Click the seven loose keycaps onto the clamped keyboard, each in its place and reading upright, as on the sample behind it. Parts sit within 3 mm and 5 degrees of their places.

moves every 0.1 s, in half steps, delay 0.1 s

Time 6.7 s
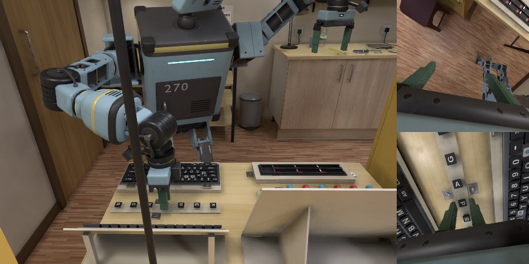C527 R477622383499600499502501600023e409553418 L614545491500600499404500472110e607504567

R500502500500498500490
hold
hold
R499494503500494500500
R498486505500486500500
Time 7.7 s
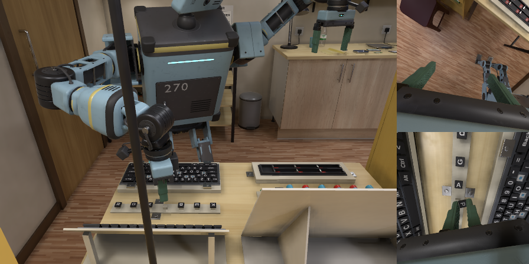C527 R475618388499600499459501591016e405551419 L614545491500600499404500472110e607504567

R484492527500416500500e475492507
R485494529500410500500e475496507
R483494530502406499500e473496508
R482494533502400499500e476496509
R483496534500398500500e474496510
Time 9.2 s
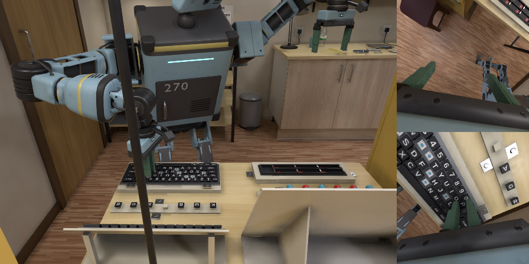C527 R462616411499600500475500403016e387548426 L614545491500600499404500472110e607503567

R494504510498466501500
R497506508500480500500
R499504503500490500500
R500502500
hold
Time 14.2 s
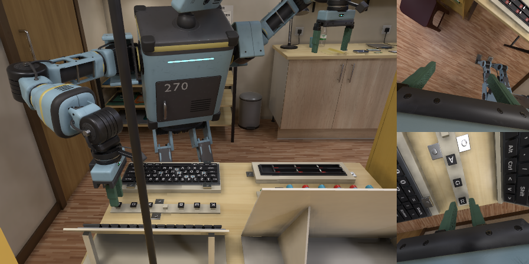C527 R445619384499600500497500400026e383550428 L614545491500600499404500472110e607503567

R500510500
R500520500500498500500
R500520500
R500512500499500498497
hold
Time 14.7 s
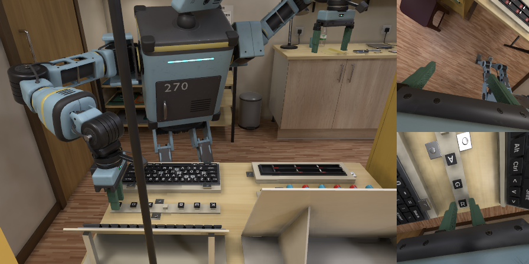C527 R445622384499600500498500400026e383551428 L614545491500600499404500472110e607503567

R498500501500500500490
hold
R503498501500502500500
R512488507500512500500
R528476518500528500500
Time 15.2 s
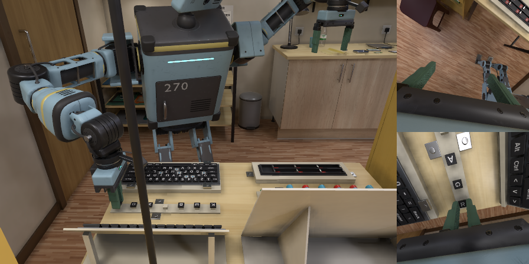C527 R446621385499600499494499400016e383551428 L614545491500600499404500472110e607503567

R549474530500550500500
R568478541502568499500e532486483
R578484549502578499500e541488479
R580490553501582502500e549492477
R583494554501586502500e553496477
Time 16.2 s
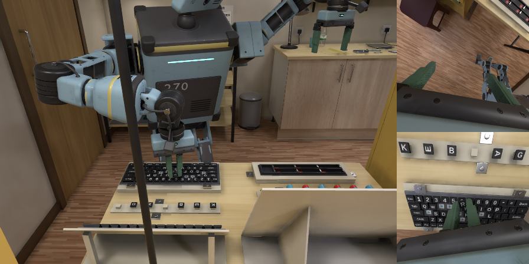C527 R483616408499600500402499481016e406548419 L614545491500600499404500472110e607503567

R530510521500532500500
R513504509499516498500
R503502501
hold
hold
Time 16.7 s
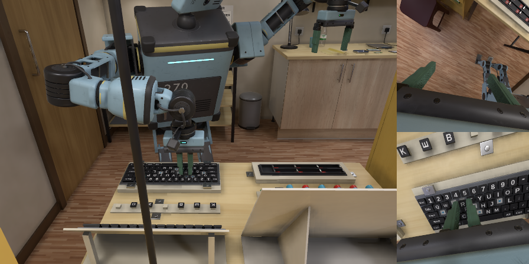C527 R489617412499600499400499503016e413549417 L614545491500600499404500472110e607504567

hold
R500504500
R503510501
R503510501
R500506500
hold
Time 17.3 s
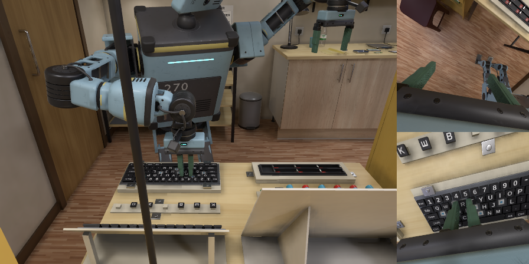C527 R489619412499600499400499502016e413550417 L614545491500600499404500472110e607504567

R500502500500500500505
hold
R500500500
hold
hold
R500496500
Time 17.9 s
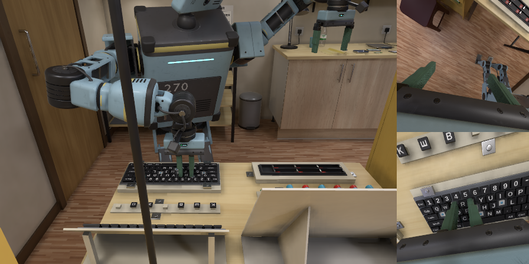C527 R489619412499600499400499502021e413551417 L614545491500600499404500472110e607504567

R500494500
R500494500
R500496500
hold
hold
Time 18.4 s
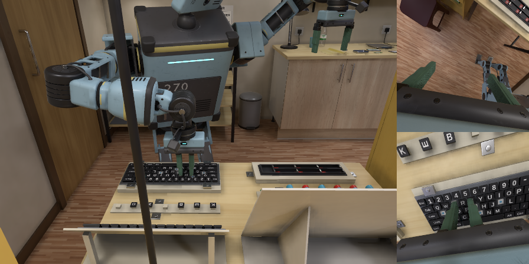C527 R489618412499600499400499502021e413550417 L614545491500600499404500472110e607504567

R500500500500500500479
hold
hold
hold
R500502500
R500506500
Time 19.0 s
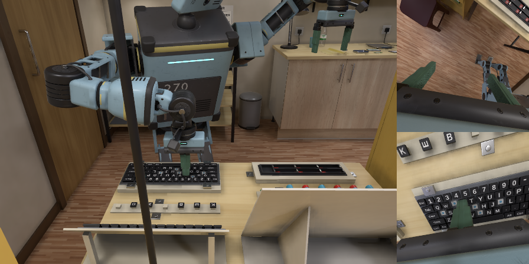C527 R489618412499600499400499502000e413550417 L614545491500600499404500472110e607504567

R500512500
R500514500
R497514499
R497518499
R497520499
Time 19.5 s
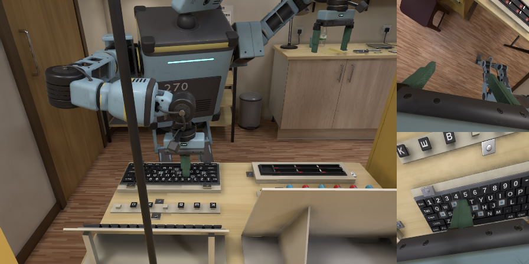C527 R489619412500600499400500502000e413551417 L614545491500600499404500472110e607504567

hold
hold
R497506499
R500492496501500502510
R509482482
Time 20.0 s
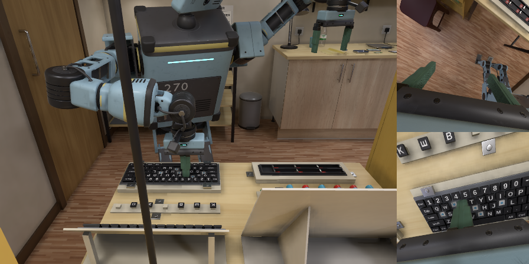C527 R489619412499600500400499502000e413551417 L614545491500600499404500472110e607504567

R525476464500498500515
R542484438e545490497
R553492415500500500505e569496496
R560500406e577506499
R559508410e586514504
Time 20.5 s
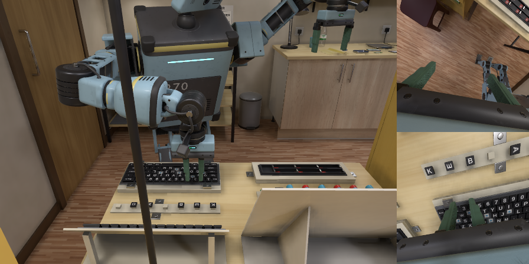C527 R497615399499600500400499502026e423549417 L614545491500600499404500472110e607503567

R547516427e572516508
R533516449497500499500
R515514475
R505504491
hold
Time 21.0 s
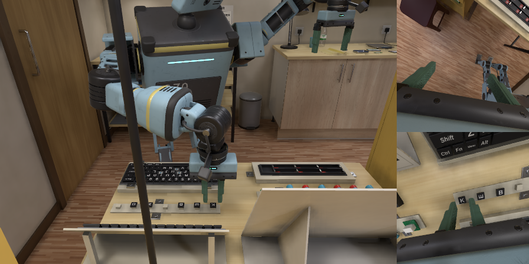C527 R508618383499600500400499502026e440553418 L614545491500600499404500472110e607504567

hold
hold
R502510499
R502520499500498500500
R502520499
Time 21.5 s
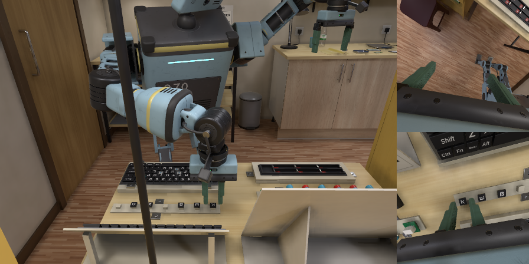C527 R508620383499600500400499502026e440553418 L614545491500600499404500472110e607504567

R500510500500500500497
R500504500
R500502500500500500490
hold
R498498501
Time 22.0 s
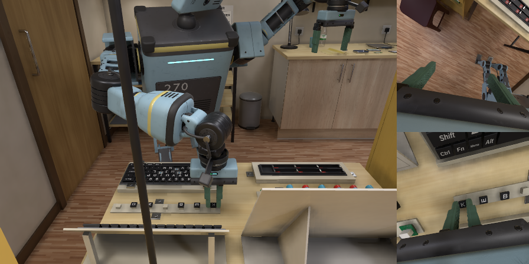C527 R508622383499600500400499501016e441555418 L614545491500600499404500472110e607504567

R489488510
R474476521
R456474538
R440478555
R425484566e402478499
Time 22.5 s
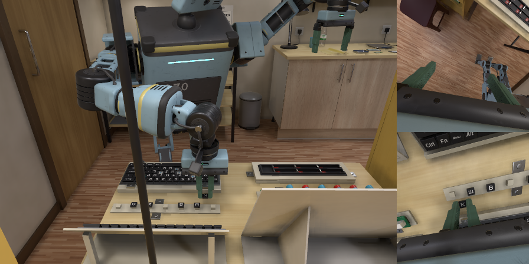C527 R500617390499600499400499501016e427552417 L614545491500600499404500472110e607504567

R418488574e399478506
R415492578502502499500e400486512
R413500578e400494518
R420502571
R431506561
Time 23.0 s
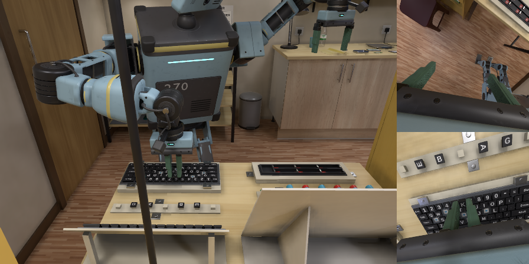C527 R479615408500600499400500502016e405548419 L614545491500600499404500472110e607504567

R449510546
R466512531
R483510515
R495504504
hold
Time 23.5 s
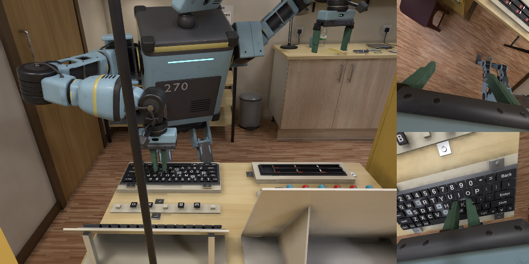C527 R469617417500600499400500502016e393550423 L614545491500600499404500472110e607504567

R500500500501500502500
hold
hold
R501504497
R499510498
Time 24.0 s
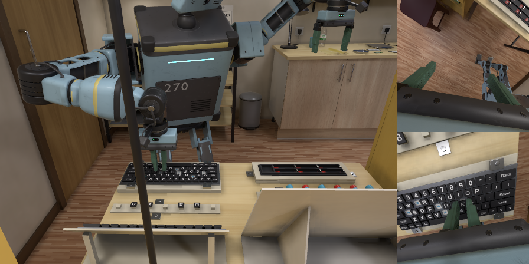C527 R469618417499600500400499502016e393549423 L614545491500600499404500472110e607503567

R500510500
R500506500
hold
R500500500500500500505
R500500500
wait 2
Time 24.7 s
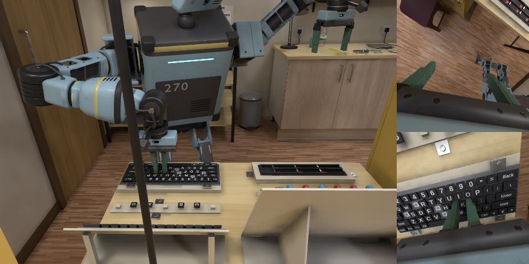C527 R469619417499600500400499502016e393550423 L614545491500600499404500472110e607503567

hold
hold
hold
R500496500
R500494500
R500494500
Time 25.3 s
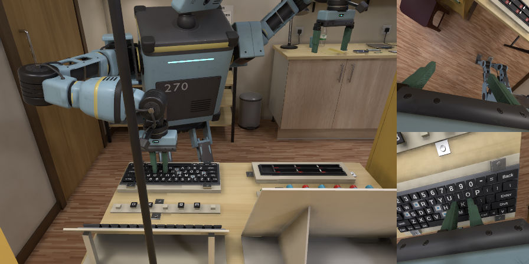C527 R469619417499600500400499502021e393550423 L614545491500600499404500472110e607503567

R501496502
hold
hold
R500500500500500500479
hold
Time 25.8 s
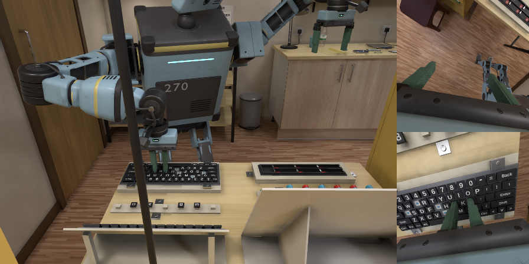C527 R469618417499600500400499502019e393550423 L614545491500600499404500472110e607503567

hold
hold
hold
R500506500
R500510500
R498512501
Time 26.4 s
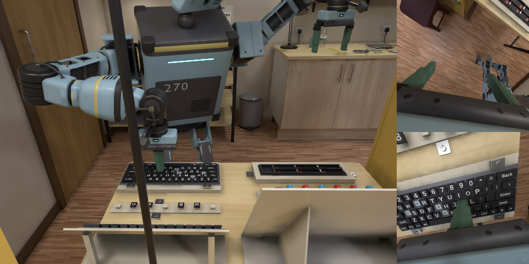C527 R469619417499600500400499502000e393550423 L614545491500600499404500472110e607503567

R498512501
R498516501
R497518499
R497518499
hold
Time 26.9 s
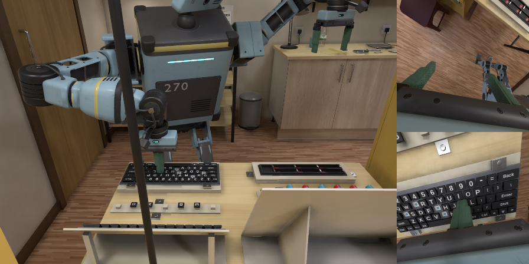C527 R469619417499600499400499502000e393551423 L614545491500600499404500472110e607503567

hold
R497506499
R496492497500500500510e498488501
R491482480
R482478458500500500521
R470484428
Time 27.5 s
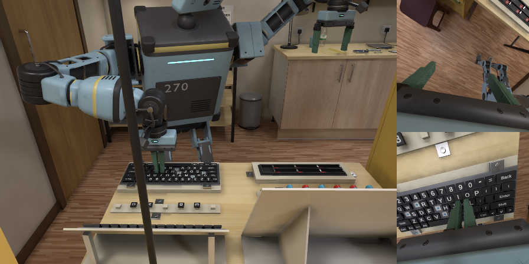C527 R468618415499600499400499502010e393549423 L614545491500600499404500472110e607504567

R462492405500500500505
R458500396
R459506398e498500501
R466514419
R478518444497500499500
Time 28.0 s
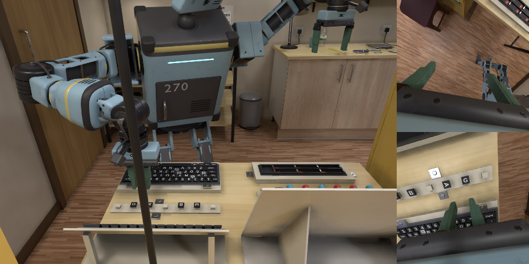C527 R459616391499600500400499502026e390549424 L614545491500600499404500472110e607504567

R489514472
hold
hold
R500500500
hold
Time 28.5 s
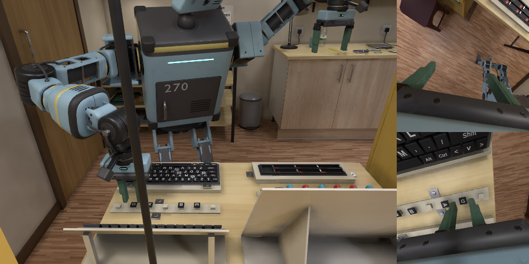C527 R456618384500600500400500502026e390550424 L614545491500600499404500472110e607504567

hold
R500512500
R500520500
R500520500
R500512500501500502497
hold
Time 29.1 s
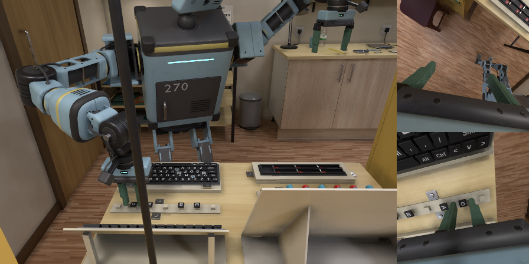C527 R456622384499600500400499502026e391552424 L614545491500600499404500472110e607504567

R500500500500500500490
hold
R504498503
R513486514
R524472528
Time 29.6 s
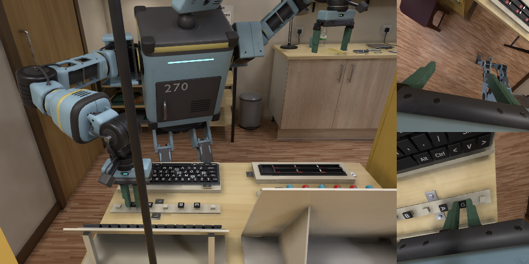C527 R456622384499600500400499502016e391552424 L614545491500600499404500472110e607504567

R543470548
R558476568e524482491
R570484582e532484487
R574492587e542492485
R569502585e548500484
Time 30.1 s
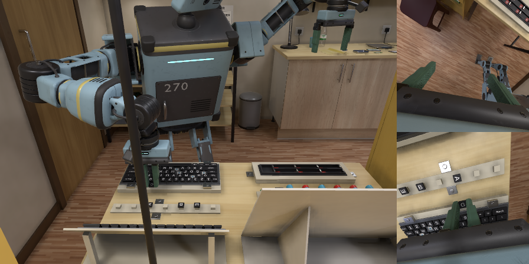C527 R468615398499600499400499502016e396548422 L614545491500600499404500472110e607503567

R564502574
R547510557
R531512538
R516508519
hold
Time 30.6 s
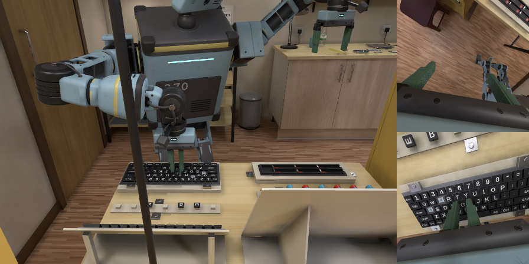C527 R483617417499600499400499502016e407549418 L614545491500600499404500472110e607503567

R500500500
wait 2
R499506498
R499510498502502499500
R500510500
R500506500500500500500
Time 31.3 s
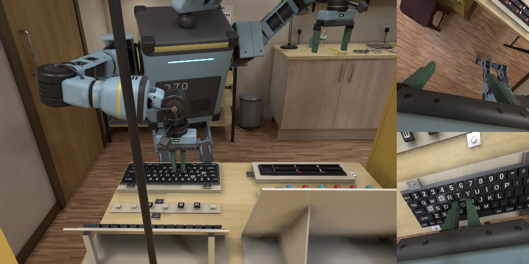C527 R483618417500600500400500502016e407550418 L614545491500600499404500472110e607504567

hold
R500502500500500500505
hold
hold
hold
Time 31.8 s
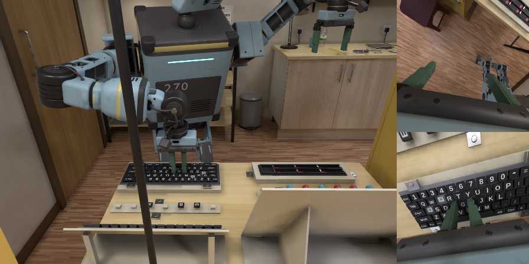C527 R484619417500600500400500503021e407550418 L614545491500600499404500472110e607503567

R500500500
R500496500
R500494500
R500494500
hold
R500498500
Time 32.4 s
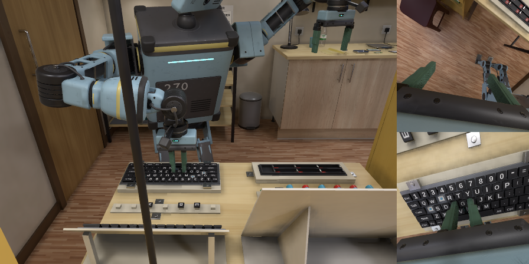C527 R484618417500600500400500503021e407550418 L614545491500600499404500472110e607504567

R500500500500500500479
R500500500
hold
hold
hold
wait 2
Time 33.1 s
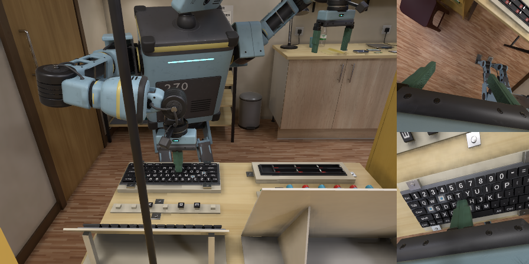C527 R484618417500600500400500503000e407550418 L614545491500600499404500472110e607503567

R500504500
R500508500
R500512500
R498514501
R497518499
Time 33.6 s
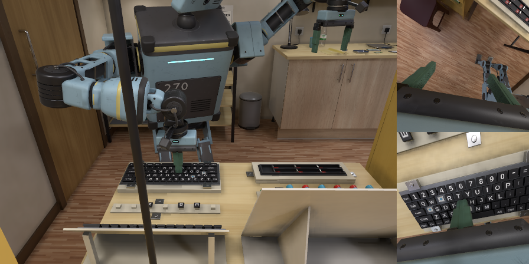C527 R484619417500600500400500503000e407551418 L614545491500600499404500472110e607503567

R497520499
R497518499501500502500
hold
hold
R498506501
R496494497500500500510
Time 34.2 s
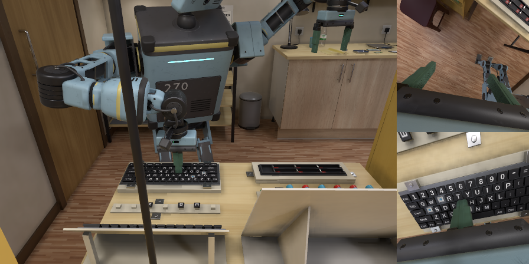C527 R483619417500600500400500503000e407551418 L614545491500600499404500472110e607503567

R488484479
R478476457500500500516e480482505
R464482428e477484507
R451492406500500500505e473494508
R444502396e473502508
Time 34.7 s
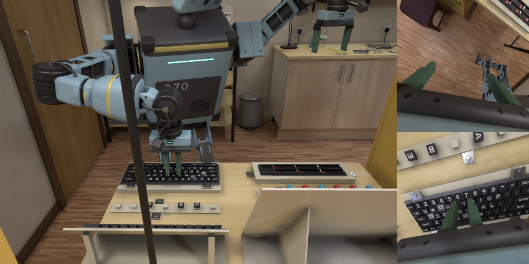C527 R479616408499600500400499503021e403548419 L614545491500600499404500472110e607504567

R445508398
R458514420
R472516445
R486512471
hold
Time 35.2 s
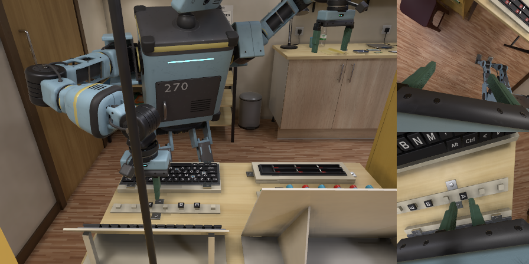C527 R467618385499600501400499503026e399550421 L614545491500600499404500472110e607503567

hold
hold
hold
R500512500
R500520500498500501500
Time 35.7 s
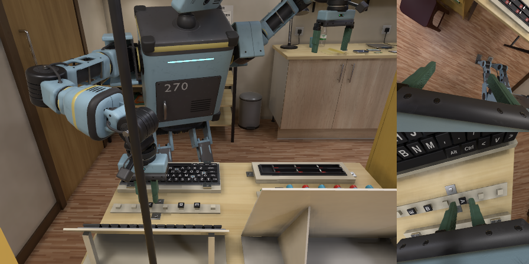C527 R466619384499600500400499503026e399551421 L614545491500600499404500472110e607503567

R500518500
R502510499499498498497
R500506500
R500502500500500500490
hold
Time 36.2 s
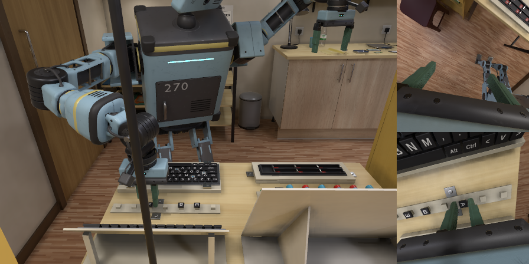C527 R466622384500600499400500502023e399552421 L614545491500600499404500472110e607503567

R501498502500498500500
R509488509500488500500
R523476520500472500500
R542474538500450500500e517482494
R557478551500430500500e529482491
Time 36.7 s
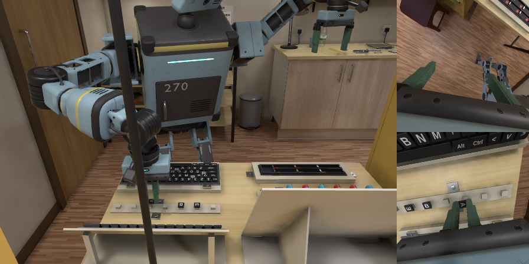C527 R470619387500600499401499487016e401550420 L614545491500600499404500472110e607504567

R571484562500414500500e541490489
R579486569500406500500e552494489
R581494573501402502500e561496489
R580498571501402502500e568500490
R574502564500410500500e561502493
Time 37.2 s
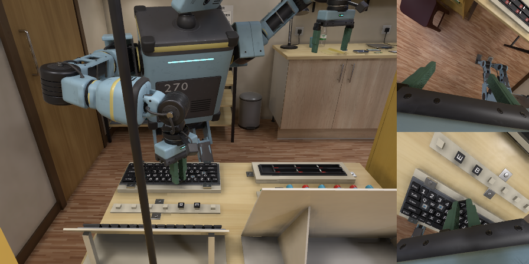C527 R487615402499600499436499423016e412548418 L614545491500600499404500472110e607503567

R565506558502420499500e556504496
R546510542502440499500
R530512526500462500500
R515508513500482500500
hold
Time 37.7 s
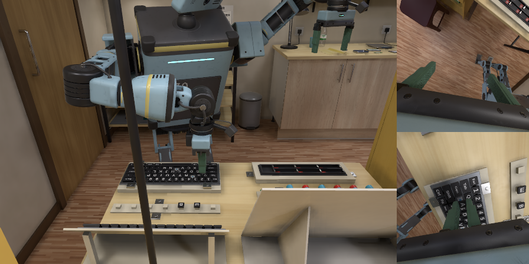C527 R503617416499600499497499400016e426550417 L614545491500600499404500472110e607503567

hold
hold
hold
R500504500
R498510501499500498500
R498510501
